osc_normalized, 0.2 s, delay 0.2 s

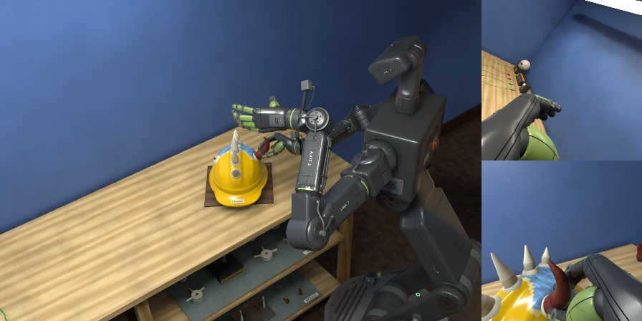R 545 10 158, 70 50 -52, 67 -71 21, 23, tips 16 27 125, 23 64 125, 6 66 125, -10 43 56, -22 42 51. L 379 303 587, 82 -55 -16, -56 -83 -3, 96, tips 15 12 123, 21 -106 124, 4 -106 125, -13 -107 122, -28 -104 102. Base. Camera -359 1430 1422, 46 -64 -61, -85 -53 -8

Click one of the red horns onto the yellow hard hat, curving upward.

[0.000, 0.000, 0.000, 0.000, 0.000, 0.000, 0.78, -0.013, -0.201, 0.075, 0.013, 0.094, 0.031, 0.000, 0.106, 0.044, 0.000, 0.000, 0.000, 0.000, 0.000, 0.000, -0.002, -0.001, 0.000, 0.000, 0.000, 0.000, -1.00, 0.000, 0.000, 0.000, 0.000, 0.000, 0.000, 0.000, 0.000, 0.000, 0.000, 0.000, 0.000, 0.000, 0.000, 0.000, 0.000, 0.000, 0.000]
